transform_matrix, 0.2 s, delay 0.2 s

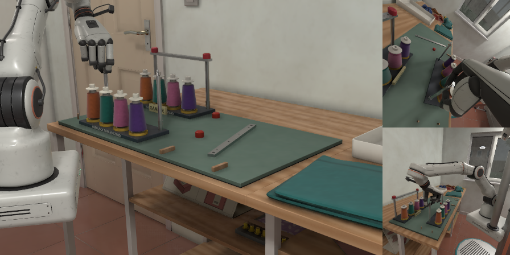R 263 549 168, 1 0 -100, 34 -94 0, 0, tips 24 51 155, 27 80 156, 9 64 90, -15 60 80, -31 59 72. Base. Camera 281 -1173 466, 15 95 -28, 99 -17 -3
matrix: 0.941 0.339 0.006 0.263 0.339 -0.941 -0.002 0.549 0.005 0.004 -1.000 0.168; gripper: 0.000; thumb: 0.024 0.051 0.155; index: 0.027 0.080 0.156; middle: 0.009 0.064 0.090; ring: -0.015 0.060 0.080; little: -0.031 0.059 0.072
base: 0.000 0.000 0.000

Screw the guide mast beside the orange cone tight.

matrix: 0.969 0.247 -0.003 0.264 0.247 -0.969 -0.002 0.550 -0.004 0.001 -1.000 0.169; thumb: 0.025 0.055 0.154; index: 0.027 0.078 0.155; middle: 0.009 0.064 0.089; ring: -0.015 0.061 0.080; little: -0.030 0.059 0.072
